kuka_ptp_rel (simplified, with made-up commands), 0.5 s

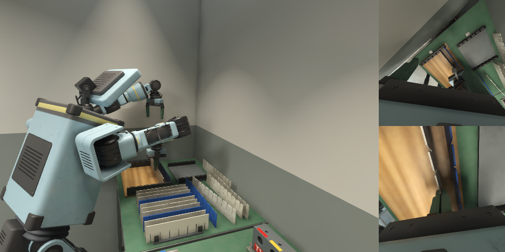R joints 125 19 -114 97 -81 69 16, 482 -66 52, 0 0 -100, 85 -53 0, 2. L joints 132 -1 -72 30 85 -115 40, 617 87 340, -1 0 -100, 12 -99 0, 110. Torso joints 434. Base. Camera -408 -979 580, 78 59 -20, 61 -79 3

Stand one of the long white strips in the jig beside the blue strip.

R: PTP_REL {A1 0.05, A2 -0.09, A3 -0.03, A4 -0.08, A5 0.11, A6 0.14, A7 -0.05}
R: GRIP(34.9)
